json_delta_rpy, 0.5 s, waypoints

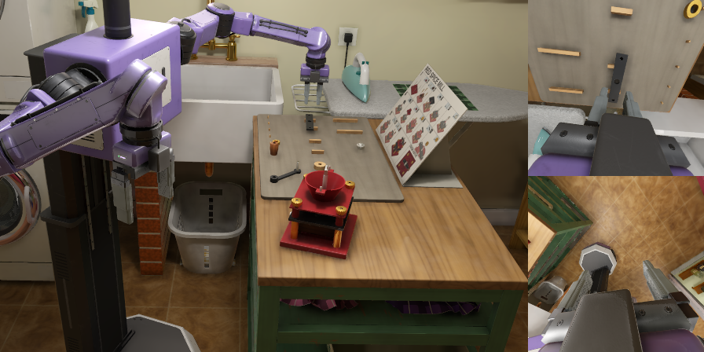R 351 -413 309, 0 0 -100, -21 -98 0, 94. L 359 695 112, 0 -1 -100, -96 -29 0, 30. Base. Camera 822 -1181 851, -28 83 -48, 94 34 4

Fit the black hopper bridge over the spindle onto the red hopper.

{"right": {"position": {"x": 0.4, "y": -0.6, "z": -0.3}, "rotation": {"roll": -0.4, "pitch": 0.1, "yaw": -0.1}}, "left": {"position": {"x": 0.2, "y": 1.1, "z": -49.8}, "rotation": {"roll": 0.4, "pitch": -0.1, "yaw": 0.1}}, "base": {"forward": 0.0, "left": 0.0, "turn_left": -0.1}}
